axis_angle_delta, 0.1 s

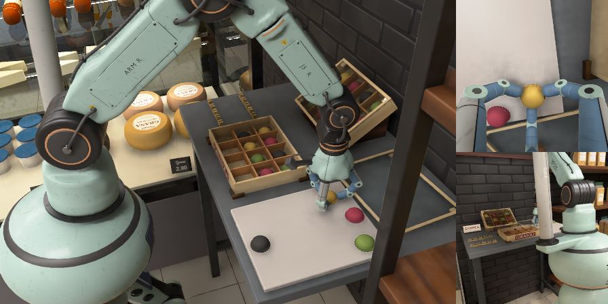R 483 -88 1, 0 0 -100, 68 73 0, 35, tips 0 -25 132, 23 13 132, -23 12 132. Base. Camera 106 -757 732, 17 77 -61, 96 -27 -7

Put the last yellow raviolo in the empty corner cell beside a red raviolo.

position: 0.0 0.0 0.5; gripper: 2.0; thumb: 0.0 0.3 -0.2; index: -0.8 -0.4 -0.3; middle: 0.7 -0.4 -0.3
base: 0.0 0.0 0.0
